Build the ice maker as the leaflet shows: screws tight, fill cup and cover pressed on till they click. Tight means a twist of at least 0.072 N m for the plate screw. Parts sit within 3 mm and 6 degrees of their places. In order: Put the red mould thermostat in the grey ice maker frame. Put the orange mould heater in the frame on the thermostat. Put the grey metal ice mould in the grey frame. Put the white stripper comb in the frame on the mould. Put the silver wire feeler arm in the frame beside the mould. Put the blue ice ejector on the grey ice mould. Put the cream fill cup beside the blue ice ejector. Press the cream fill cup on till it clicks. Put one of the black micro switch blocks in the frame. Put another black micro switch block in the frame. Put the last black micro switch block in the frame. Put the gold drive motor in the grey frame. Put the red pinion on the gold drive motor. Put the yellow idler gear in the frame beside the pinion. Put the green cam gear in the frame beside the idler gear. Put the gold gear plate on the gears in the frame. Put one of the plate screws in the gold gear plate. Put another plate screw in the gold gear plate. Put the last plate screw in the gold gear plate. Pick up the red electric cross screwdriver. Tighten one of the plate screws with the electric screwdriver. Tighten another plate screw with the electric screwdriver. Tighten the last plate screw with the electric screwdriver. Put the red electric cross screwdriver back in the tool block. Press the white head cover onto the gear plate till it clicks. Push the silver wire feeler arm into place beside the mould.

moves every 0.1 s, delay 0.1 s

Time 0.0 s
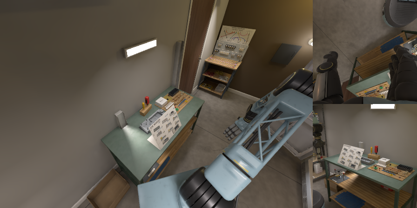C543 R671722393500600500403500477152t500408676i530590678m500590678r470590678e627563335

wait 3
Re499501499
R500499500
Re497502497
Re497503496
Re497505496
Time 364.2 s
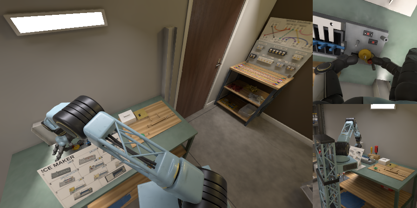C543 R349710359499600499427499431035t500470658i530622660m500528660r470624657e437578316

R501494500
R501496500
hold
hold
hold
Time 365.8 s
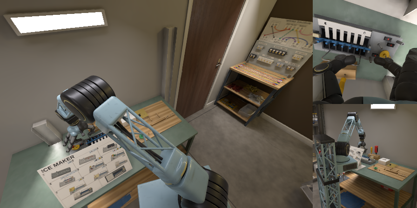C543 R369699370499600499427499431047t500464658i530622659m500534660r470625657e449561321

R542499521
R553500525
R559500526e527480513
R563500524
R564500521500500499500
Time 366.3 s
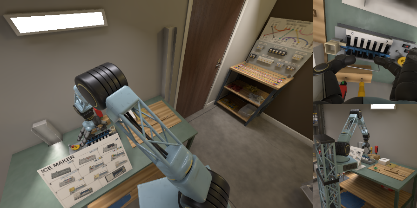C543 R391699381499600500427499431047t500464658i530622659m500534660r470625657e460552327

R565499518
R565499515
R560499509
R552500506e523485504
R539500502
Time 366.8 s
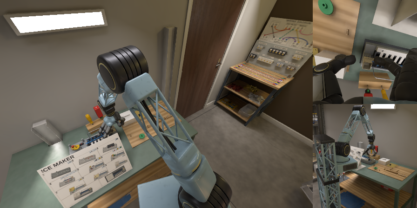C543 R423699389499600500428499431047t500464658i530622659m500534660r470625657e476542334

R528500501
R522500500
R522500500
R531502499
R541504499
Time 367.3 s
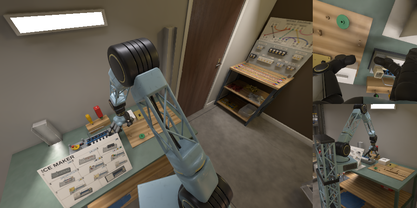C543 R439699389499600500428499431047t500464658i530622659m500534660r470625657e484538334

R552510498
R555516498
R548523498
R536527499e505509516
R522529499e497514516
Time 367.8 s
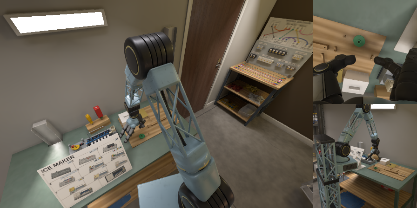C543 R462705389499600500428499431047t500464658i530622659m500534660r470625657e494535340

R512527499e494515515
R505521500e494514513
R502516500e495511509
R500510500e496507506
R500506500e497504503
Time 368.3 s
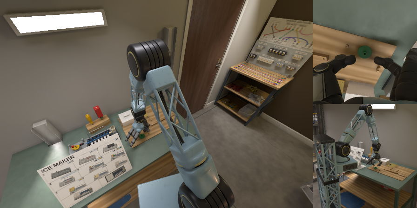C543 R469717388500600499427499431047t500464658i530622659m500534660r470625657e493542347

R500502500e499501501
Re500501500
hold
hold
hold
hold
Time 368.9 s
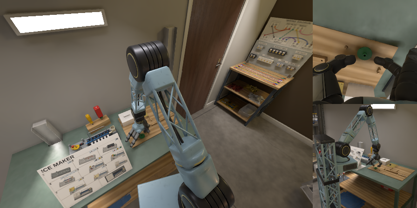C543 R469719388500600500427500431047t500464658i530622659m500534660r470625657e492543348

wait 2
R500505500
R501511499
R501513499
R501511499
R500507500
R500505500
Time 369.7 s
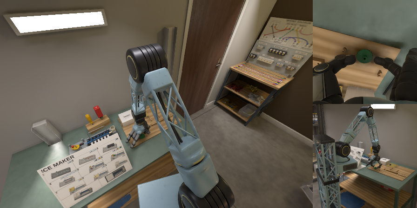C543 R469723388500600499427499431047t500464658i530622659m500534660r470625657e491546350

R500503500
hold
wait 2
Rt500502500i500503497m500497500
Rt500504500m500495500
Rm500495500
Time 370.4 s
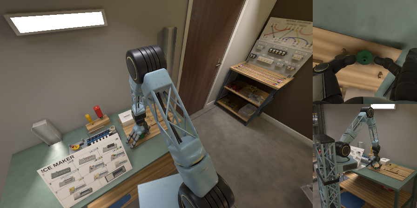C543 R469725388500600500427500431045t500464658i530622659m500533660r470625657e490547351

Ri500503497m500496500
Rm500499500
Rt500503499i500502498m500497499r500497503
Rt500502500i500504497m500499500r500501500
Rt500501500m500498500r500499500
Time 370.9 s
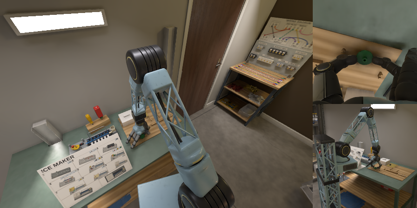C543 R469724388500600500427500431037t500468658i530621660m500529660r470624658e490547351

Rt500502499i500501499m500495498r500498502
Ri500494505r500493506
Rt500503499i500493506m500494498r500493505
R500499500i500492506r500493506
R500492500i500492506r500493505
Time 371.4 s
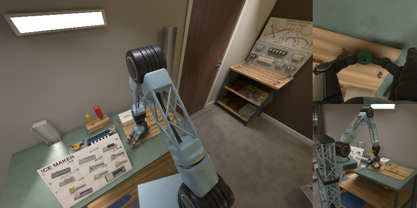C543 R469724388500600500427500431037t500468658i530617663m500528660r470615665e490547351

R500483500i500492506m500495498r500492505
R498469500i500492505r500494504
R493458500500499500500i500494504r500494503
R480450500500497500500r500494503
R465449500500494500500i500496502
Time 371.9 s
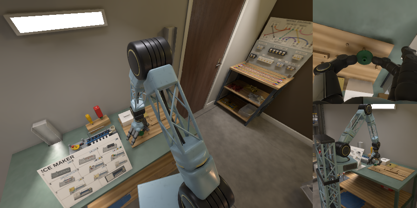C543 R466708388499600500429499430037t500468658i530607670m500528660r470605671e495537342

R451459501500492499500r500495503
R445473501500491499500e482498483
R450487501500491500500i500496502e479505492
R460495500500491500500
R472498500500493500500
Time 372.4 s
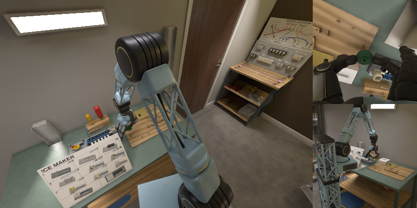C543 R442696388500600500440500420037t500468658i530601673m500528660r470600674e488535334

R478500500500495500500
R475500499500495501500
R465500497500492501500
R451500493500488501500
R440500489500485500500
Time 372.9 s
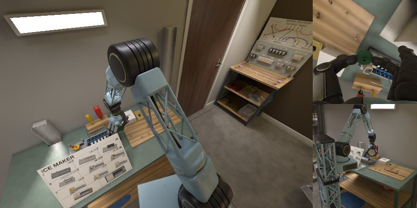C543 R425695387500600500451500413037t500468658i530600674m500528660r470600674e481539334

R435501484500483500500e470519495
R433500479501482500500
R434500474501482501500
R437500471500483501500
R445500471500485501500
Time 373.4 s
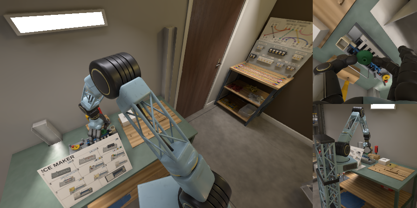C543 R393696376500600500480500402037t500468658i530600674m500528660r470600674e466549331

R453500473500487501500
R466500478500491501500e482511490
R476499485500494501500
R481500487500495501500
R479501486500495501500
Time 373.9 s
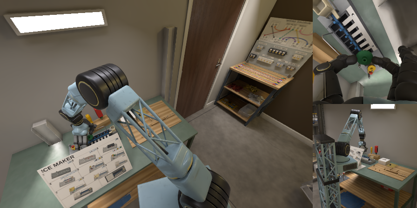C543 R375696366499600500496500400037t500468658i530600674m500528660r470600674e458555327

R473504482500494500500
R468507479500494500500
R470512480500495500500
R477515485500496500500
R487516491
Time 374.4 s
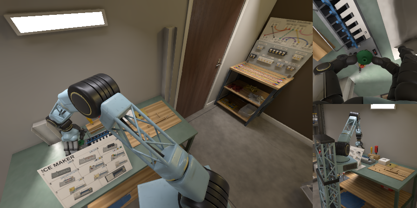C543 R363699358500600500504500400037t500468658i530600674m500528660r470600674e452561325

R494515496
R499511500
R501506501
hold
R501501500
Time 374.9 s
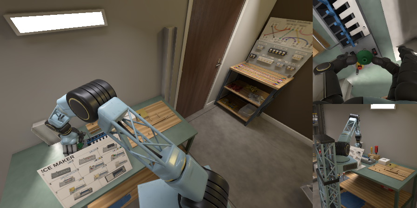C543 R360705356500600500506500400037t500468658i530600674m500528660r470600674e448566325

hold
hold
hold
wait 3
R500501499501499501500
R500503499502499502500
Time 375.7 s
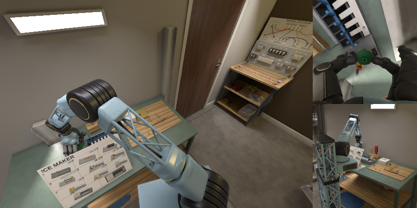C543 R360705356500600500506500400037t500468658i530600674m500528660r470600674e448566325

R501504499
R501504500501500501500
R500504501
R500504500
R500505500
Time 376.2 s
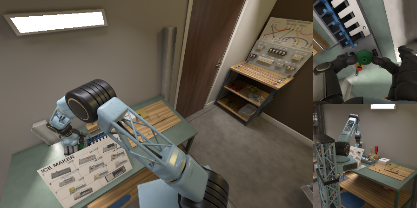C543 R360707356498600502506502400037t500468658i530600674m500528660r470600674e447566324

R501505500
R501506500
R500505500
R500506500
R500506500
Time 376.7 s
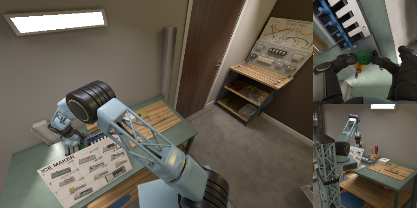C543 R360710356498600502506502400037t500468658i530600674m500528660r470600674e446568325

R501506500
R500505500
R500505500
R500506500
R501505500
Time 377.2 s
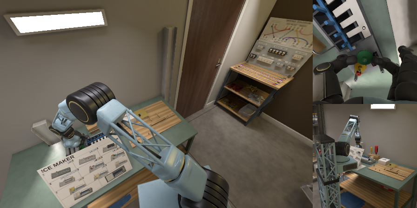C543 R360713356498600502506502400037t500468658i530600674m500528660r470600674e446570325

R501504500
hold
hold
hold
hold
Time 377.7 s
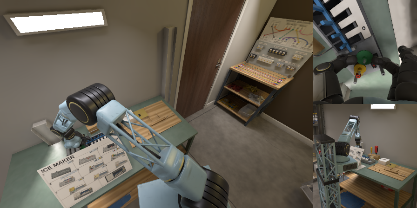C543 R360715356498600502506502400036t500468658i530600674m500528660r470600674e445571325

R500500500t500502499m500498499
Rt500500499m500499500
Rt500499500m500501500
hold
Rt500498500m500502500
Rt500496500i500510494m500505500r500510494
